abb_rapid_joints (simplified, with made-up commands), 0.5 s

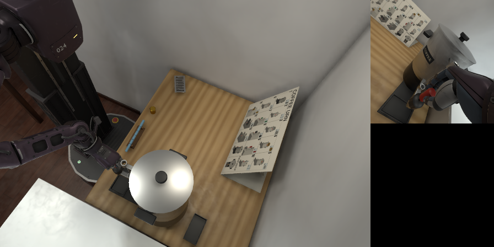R joints 78 60 -123 127 13 -59 97, 406 -193 246, 0 0 -100, 100 4 0, 13, tips 13 25 104, 20 50 106, 5 52 105, -9 36 47, -18 35 42. Torso joints 864. Base. Camera 748 -350 1152, -21 42 -88, 85 53 5
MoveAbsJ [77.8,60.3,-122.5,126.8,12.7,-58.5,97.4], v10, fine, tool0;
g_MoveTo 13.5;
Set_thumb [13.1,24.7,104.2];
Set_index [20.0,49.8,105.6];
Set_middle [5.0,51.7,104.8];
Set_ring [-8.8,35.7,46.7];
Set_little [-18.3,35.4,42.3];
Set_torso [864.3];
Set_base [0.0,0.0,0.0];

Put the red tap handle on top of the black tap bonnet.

MoveAbsJ [75.5,60.3,-122.2,125.8,10.0,-58.4,99.4], v30, fine, tool0;
g_MoveTo 0.2;
Set_thumb [15.4,41.7,98.4];
Set_index [18.1,40.1,102.2];
Set_middle [5.2,43.5,100.9];
Set_ring [-8.9,35.9,46.4];
Set_little [-18.0,35.4,42.3];
Set_base [0.0,0.1,0.0];
